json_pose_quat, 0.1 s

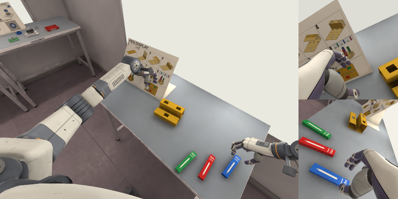R 446 -317 921, -14 9 -99, 54 84 0, 43, tips 15 18 124, 24 76 126, 6 76 125, -10 40 67, -21 39 59. L 716 185 993, -6 -17 -98, -95 31 0, 64, tips 15 -7 124, 23 -86 125, 6 -86 125, -10 -40 66, -21 -40 59. Camera 125 22 1558, 63 19 -75, 29 -96 0
{"right": {"position": [0.446, -0.317, 0.921], "rotation": [0.080, -0.283, -0.956, -0.024], "gripper": 0.043, "thumb": [0.015, 0.018, 0.124], "index": [0.024, 0.076, 0.126], "middle": [0.006, 0.076, 0.125], "ring": [-0.010, 0.040, 0.067], "little": [-0.021, 0.039, 0.059]}, "left": {"position": [0.716, 0.185, 0.993], "rotation": [0.074, 0.584, -0.807, 0.054], "gripper": 0.064, "thumb": [0.015, -0.007, 0.124], "index": [0.023, -0.086, 0.125], "middle": [0.006, -0.086, 0.125], "ring": [-0.010, -0.040, 0.066], "little": [-0.021, -0.040, 0.059]}}

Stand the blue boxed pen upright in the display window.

{"right": {"position": [0.446, -0.316, 0.893], "little": [-0.022, 0.039, 0.060]}, "left": {"position": [0.717, 0.185, 0.992], "gripper": 0.065, "middle": [0.006, -0.087, 0.125]}}
